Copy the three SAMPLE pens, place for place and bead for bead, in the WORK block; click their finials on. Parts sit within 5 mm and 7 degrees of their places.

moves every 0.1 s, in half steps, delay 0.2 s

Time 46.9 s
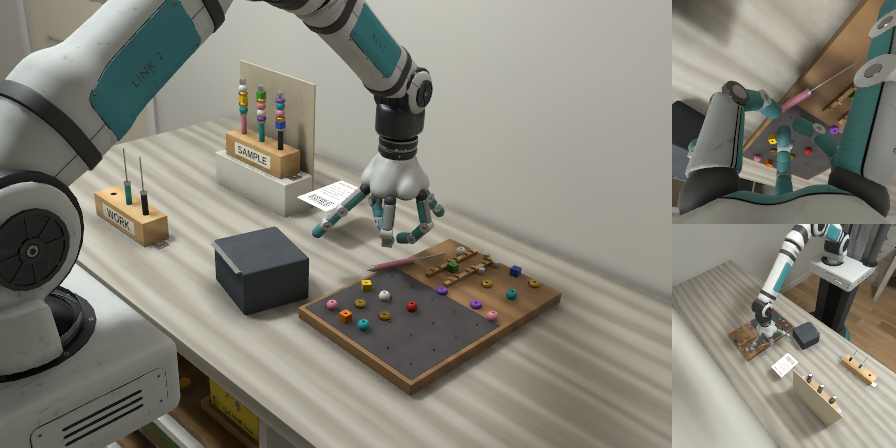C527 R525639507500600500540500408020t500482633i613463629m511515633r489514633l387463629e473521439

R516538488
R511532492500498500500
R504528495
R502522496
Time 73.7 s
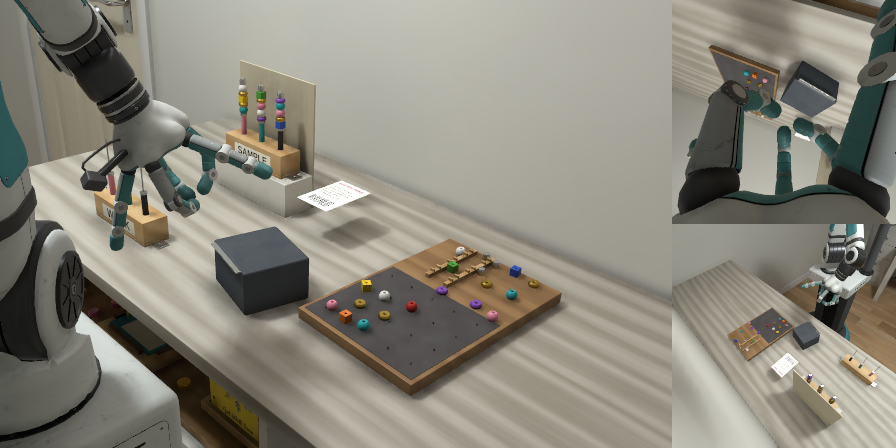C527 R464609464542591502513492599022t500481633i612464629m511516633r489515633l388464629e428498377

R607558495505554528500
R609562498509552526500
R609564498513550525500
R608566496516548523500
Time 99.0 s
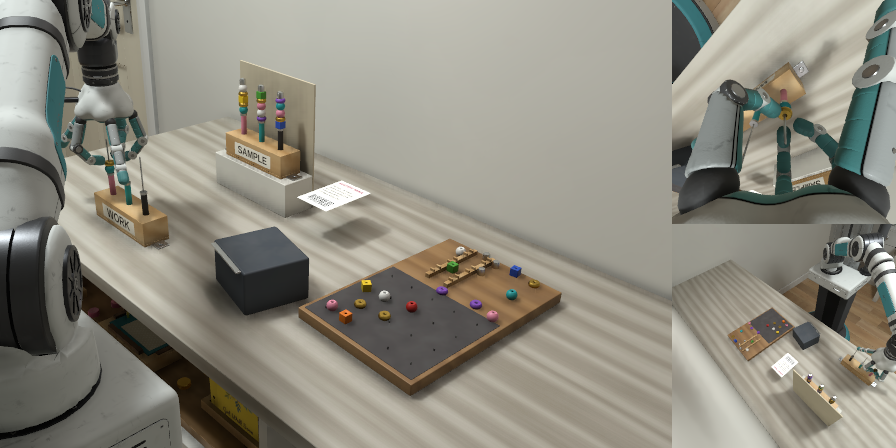C527 R400626555500600500572500570023t500481633i612464630m511516632r489515633l389464631e416540456

R567456459500458500500
R596484445500442500500
R604500440500436500500
R603510438499434498500
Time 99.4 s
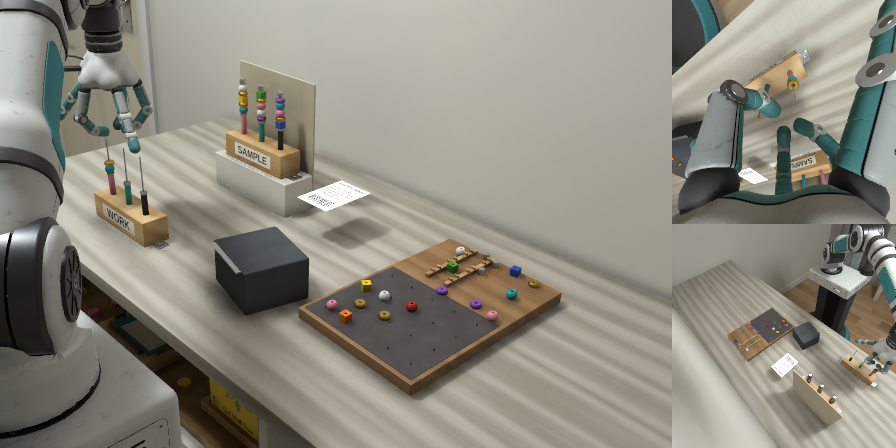C527 R409613550500600500555500583023t500481633i612463629m511516632r489515633l389464631e422528448

R603512438499436498500
R604514440499436498500
R606518438499434498500
R606520438499432498500
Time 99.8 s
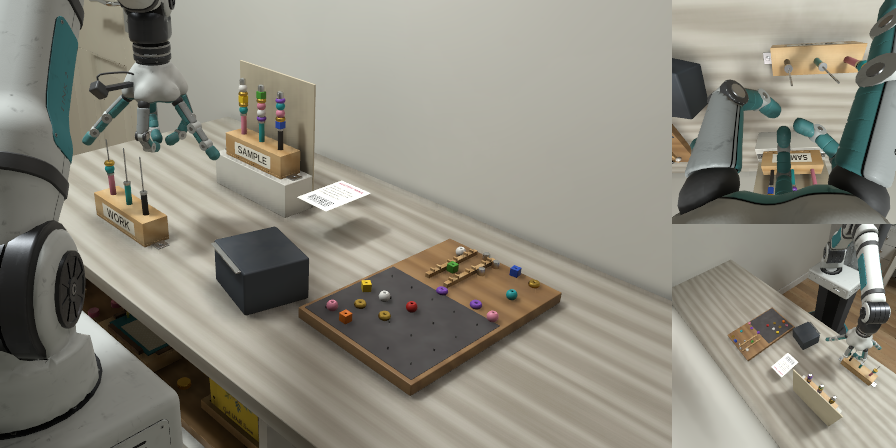C527 R433616536500600501509499600023t500481633i612463629m511516632r489515633l389464631e431519438

R606520438500432500500
R608522437500434500500
R608524437499434498500
R606526438499434498500
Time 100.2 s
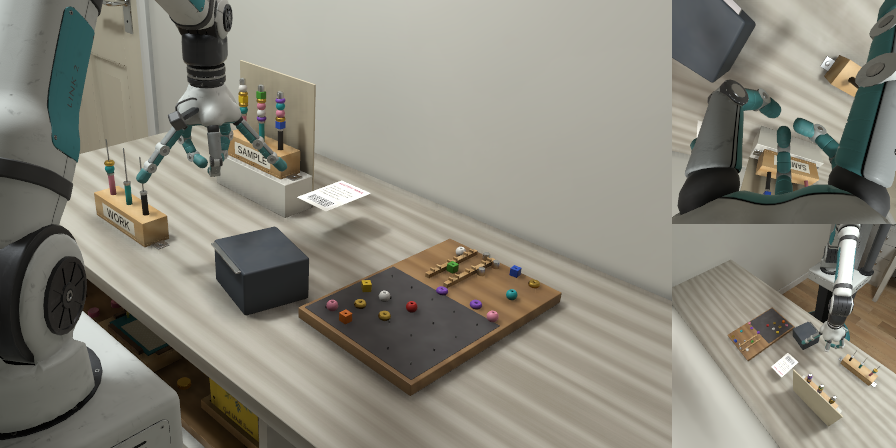C527 R456621523499600501459499591023t500481633i612463629m511516632r489515633l389464631e440514431

R603528438499434498500
R603528438500434497500
R603530441500436497500
R601532442499436498500
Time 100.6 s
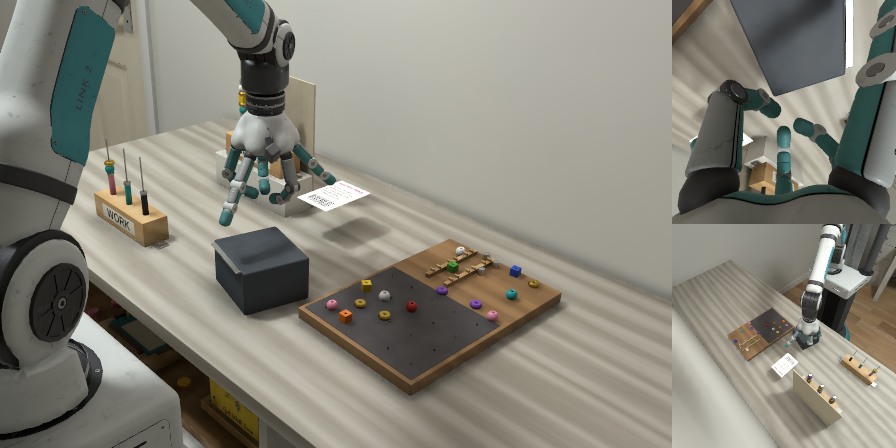C527 R480627509500600500419500559023t500481633i612463629m511516632r489515633l389464631e448513427

R598534442499436498500
R594534445500440500500
R583534450500448500500
R565528460500462497500
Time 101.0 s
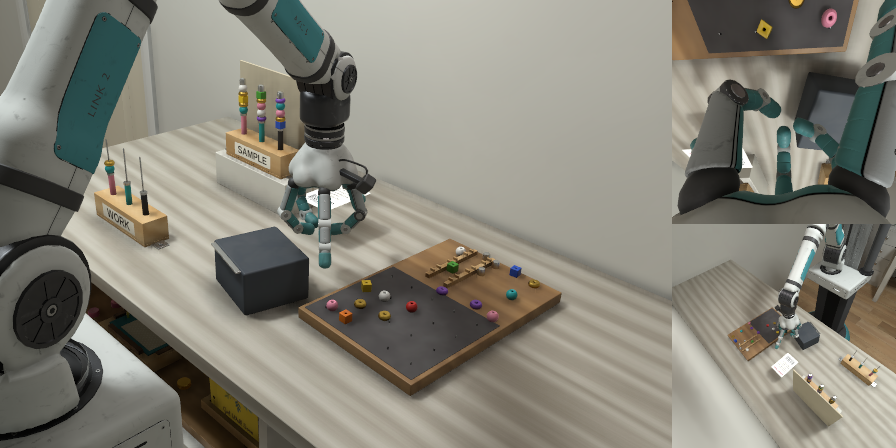C527 R505636495499600500400499509023t500481633i612463629m511516632r489515633l389464631e458516425

R546520472500474497500
R527510483499484498500
hold
R500500497
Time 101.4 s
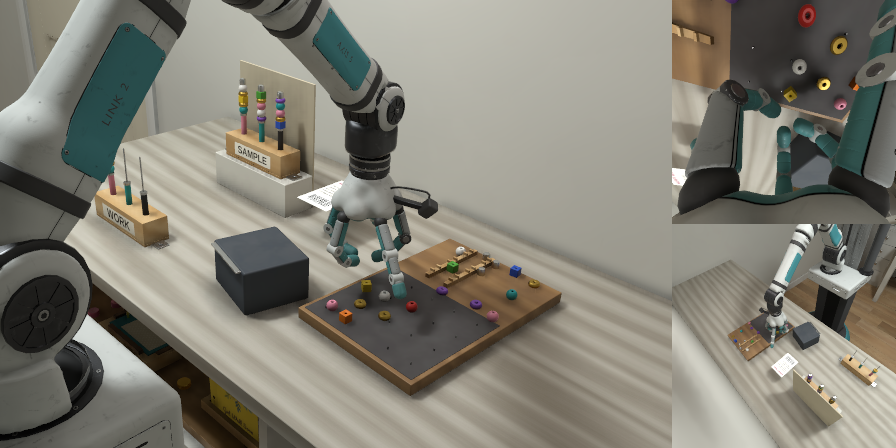C527 R515641489500600500401500488023t500481633i612463629m511516632r489515633l389464631e464518425

R499498498502500499500
R500498497
hold
R498506494
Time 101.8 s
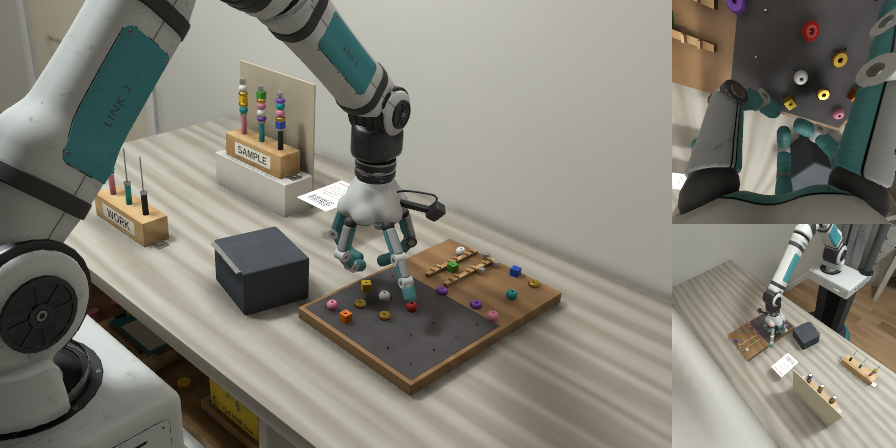C527 R516641489500600500401500486023t500481633i612463629m511516632r489515633l389464631e464518425

R495518489
R493526487
R495526489
R498524494
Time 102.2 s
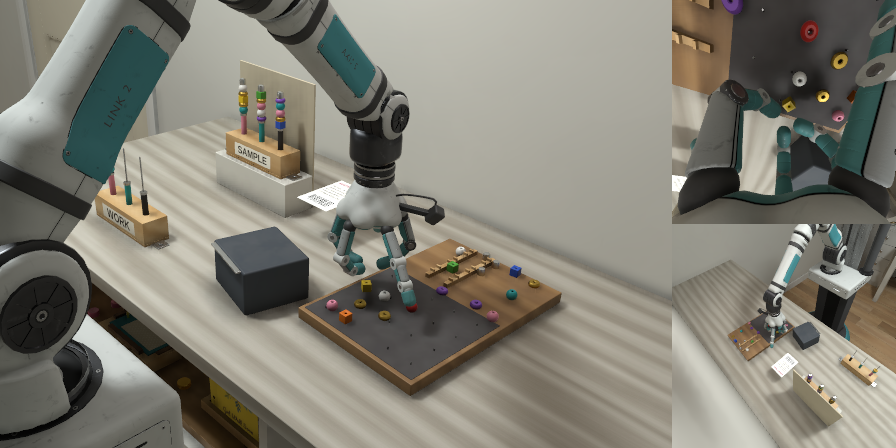C527 R515644488500600500401500486023t500481633i612463629m511516632r489515633l389464631e464519426

R499522496
R499514496
hold
hold
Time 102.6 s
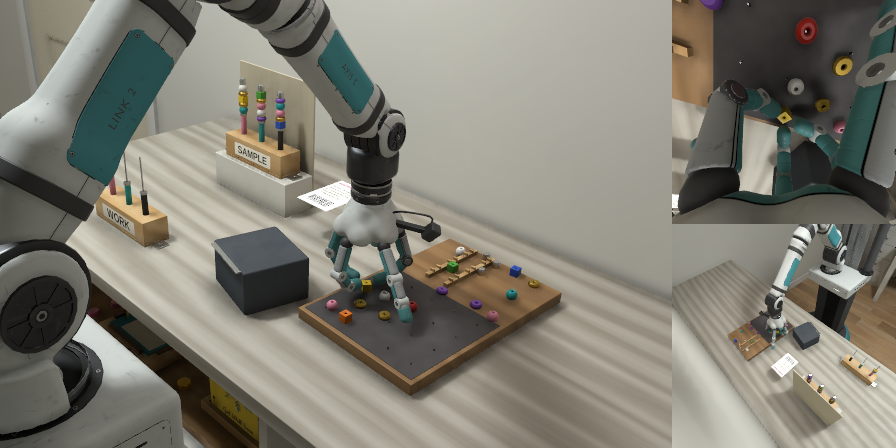C527 R515650487500600500401500486023t500481633i612463629m511516632r489515633l389464631e466520427

R500498497r501500500l499500499
Rt500504500m498497500r503497500
Rt500505500m497496500r503496500
Rt500505500r503495500
Rt500502500r501499500
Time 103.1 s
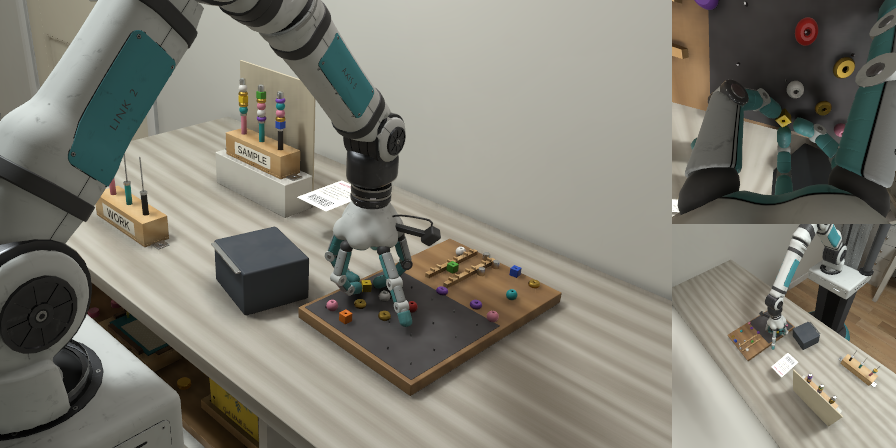C527 R515650487500600500401500486020t500483633i612463629m511515633r490514633l390464631e466521427

Rt500502498i499501501m499498498r501498498
Rt500504496i495502505m498497497r503496496l501500501
Rt500506495i494502505m497495496r504495495l505501504
Ri494502505m497496497r503495496l507502505
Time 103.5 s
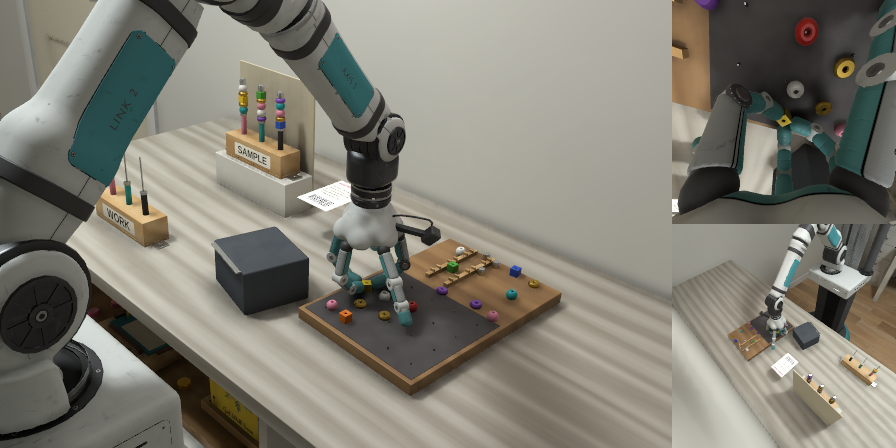C527 R515650487500600500401500486014t500485632i612464630m509512632r492512633l390464632e466520427

Ri494502505l507502505
Ri494502505l506502505
Ri494502504l506502504
Ri494502504l506502504
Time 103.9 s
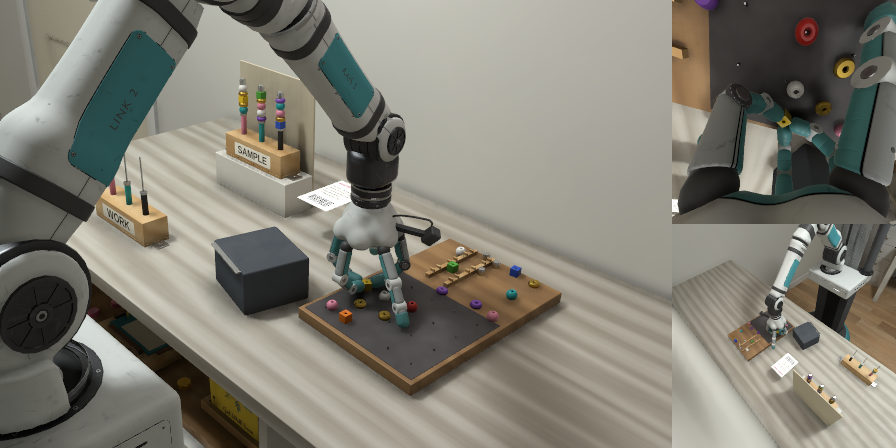C527 R515650487500600500401500486013t500486631i604466637m508512632r492511632l398466638e466521427

hold
Ri494502504l504502502
hold
R499488498l504502502
R499472498i496501502l504501502
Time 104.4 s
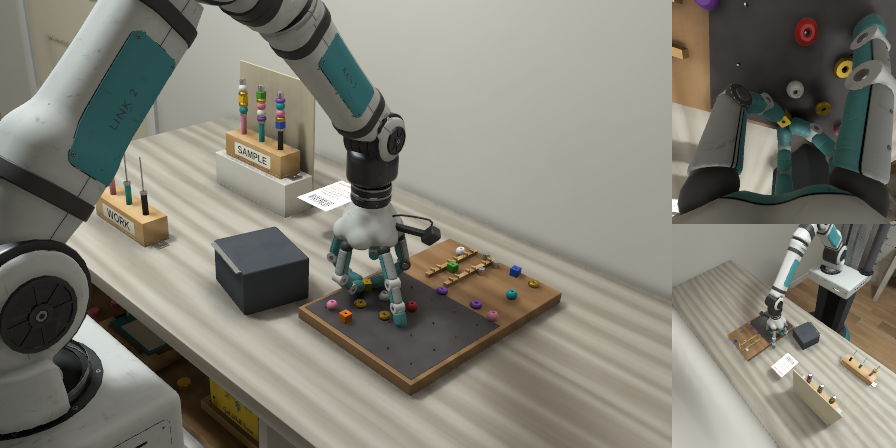C527 R515650487501600500401501486013t500486631i599468640m508512632r492511632l405469642e466520427

R489454505501506502500l505501502
R472438513501518502500i498500501m498496497
R450430526500532500500i497501501
R428432540500544500500
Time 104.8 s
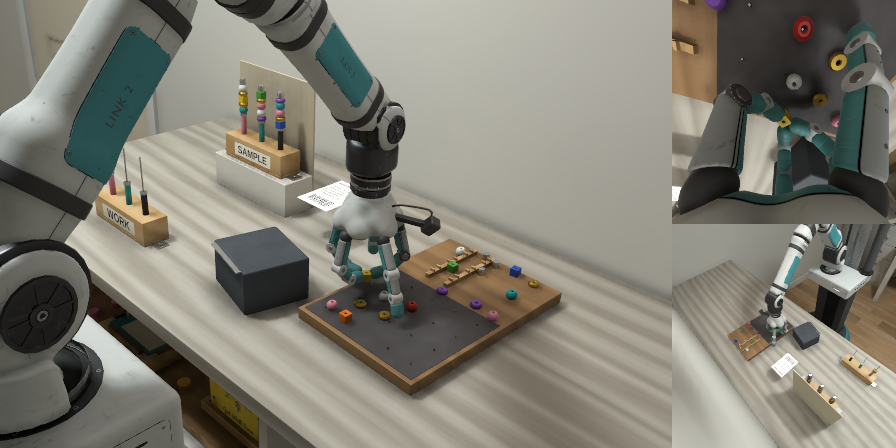C527 R513643488500600500400500490012t500486631i594469643m508512632r492511632l410471644e462516424

R413438548500552500500
R407444549501554502500i497501501
R405450553501556502500
R405456553500560503500
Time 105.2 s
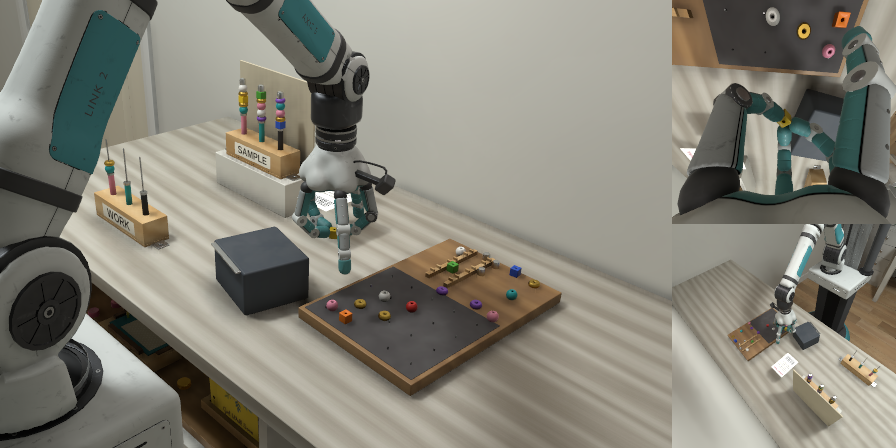C527 R494627499501600501405501530012t500486631i591470644m508512631r492511632l411471645e451511422

R403460553500562503500
R401462554501562502500
R399466555501562502500
R401470554501562502500
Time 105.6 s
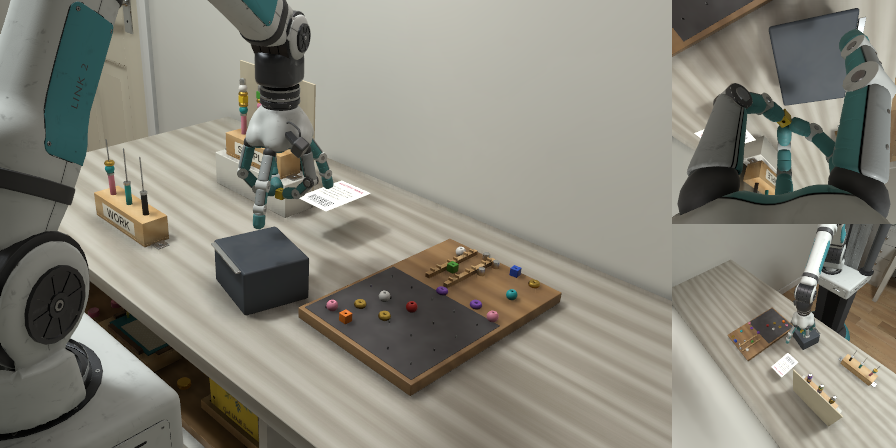C527 R472618512500600500428500570012t500486631i589471645m508512631r492511632l411471645e443511425

R399472555500562500500
R398476556501564502500
R398480556501564502500
R399482555501564502500
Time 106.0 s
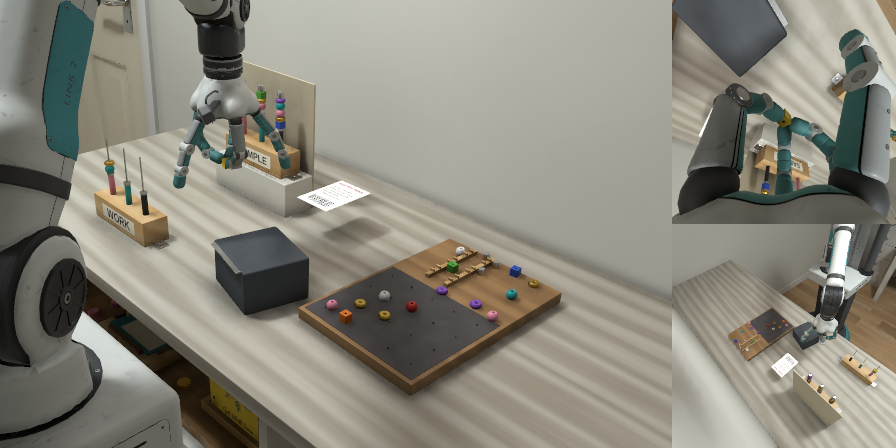C527 R449613525501600500469500595012t500486631i589471645m508512631r492511632l411471645e435513430

R398486554501564502500
R399492555501562502500
R401498554501562502500
R403504553501564502500
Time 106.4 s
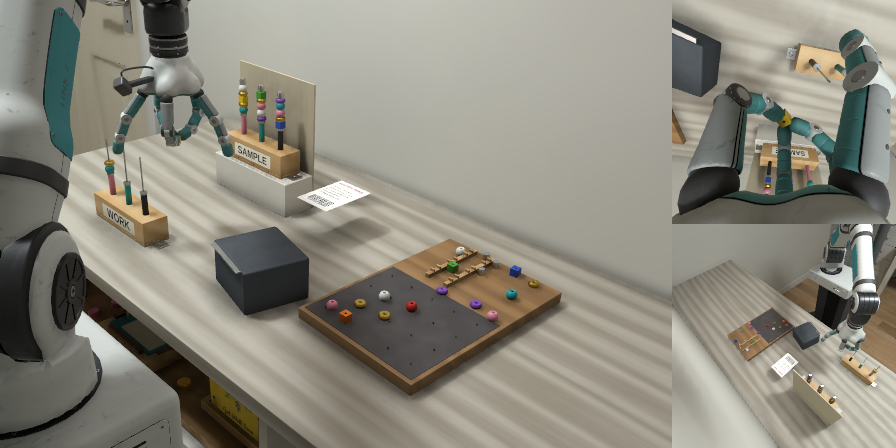C527 R430610536501600500511500599012t500486631i589471645m508512631r492511632l411471645e428520440

R409510548503558500500
R420516543503548500500
R437516533501536502500
R456514522501526502500
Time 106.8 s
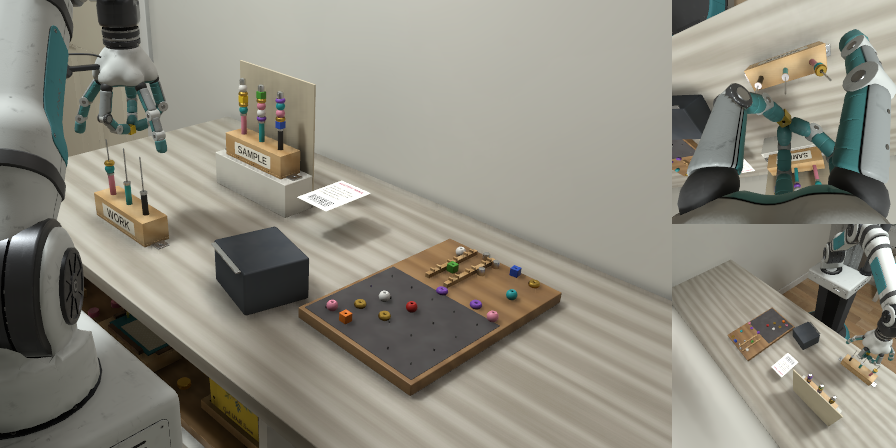C527 R407613550501600500557500582012t500486631i589471645m508512631r492511632l411471645e419531450

R475508513501516502500
hold
hold
hold
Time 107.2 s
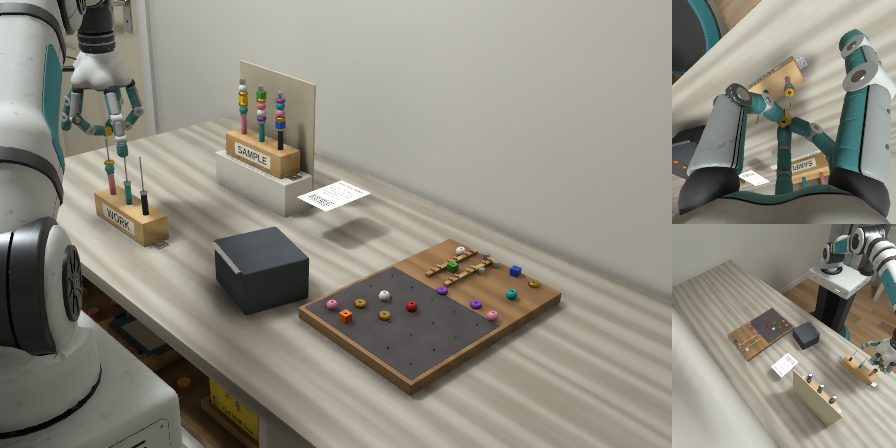C527 R400615554500600500568500574012t500486631i589471645m508512631r492511632l411471645e416537454

Rt500505497r502494497
hold
R499502498502502499500
R497504502
